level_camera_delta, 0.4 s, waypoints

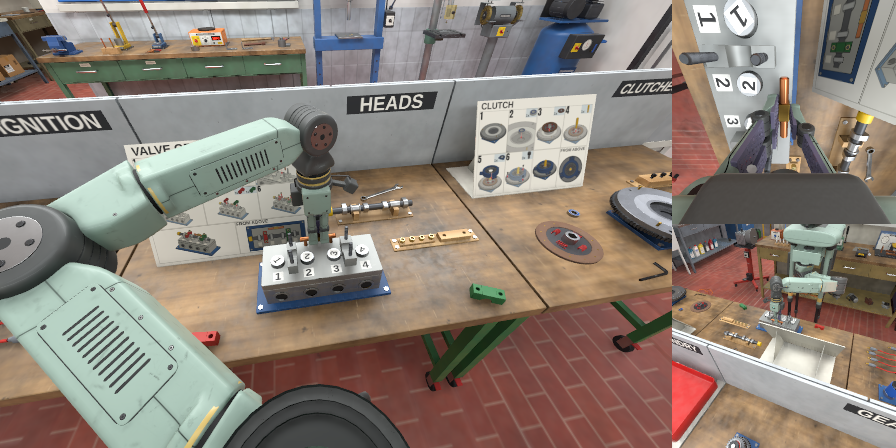R -41 427 410, 0 100 0, -17 0 99, 13. Base. Head -10 44. Camera 545, 0 69 72, 100 0 0

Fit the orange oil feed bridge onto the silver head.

R499501500500500500515 B500500500 E501500
